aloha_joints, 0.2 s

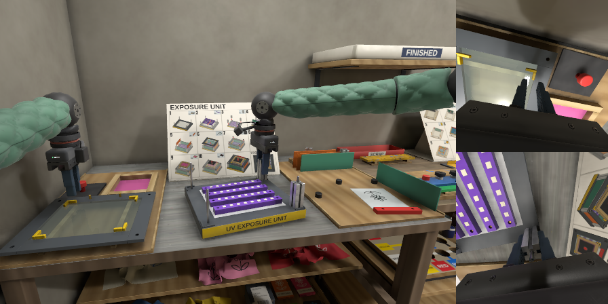R joints 47 49 -62 89 63 -83 -40, 798 -373 65, 0 0 -100, 97 -26 0, 26. L joints 47 15 -40 64 37 -96 92, 948 162 74, 0 1 -100, 91 -41 0, 20. Torso joints 827. Base. Camera 213 161 353, 80 -54 -28, -56 -83 0
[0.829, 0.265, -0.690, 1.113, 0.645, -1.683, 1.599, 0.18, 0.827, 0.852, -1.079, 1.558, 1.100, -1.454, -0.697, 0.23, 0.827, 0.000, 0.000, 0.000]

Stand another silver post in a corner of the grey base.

[0.829, 0.264, -0.691, 1.112, 0.645, -1.683, 1.599, 0.18, 0.827, 0.851, -1.078, 1.555, 1.102, -1.453, -0.700, 0.32, 0.827, 0.000, 0.000, 0.000]
